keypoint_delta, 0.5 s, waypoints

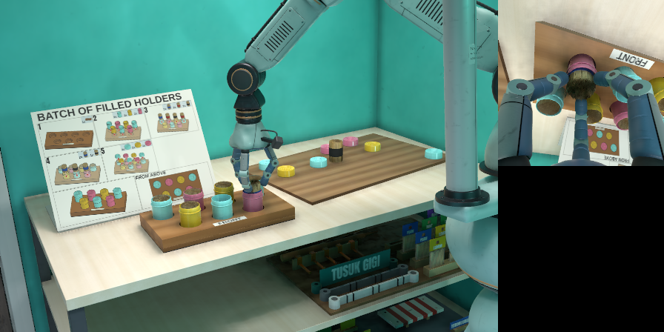R -19 505 1348, 0 100 1, -97 0 -22, 38, tips 0 -27 147, 23 14 146, -24 14 147. Base. Camera 602, -2 33 95, 100 5 0

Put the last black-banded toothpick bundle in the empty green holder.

R606483664521500505481501494t500490500i509505500m491505500 B500500500
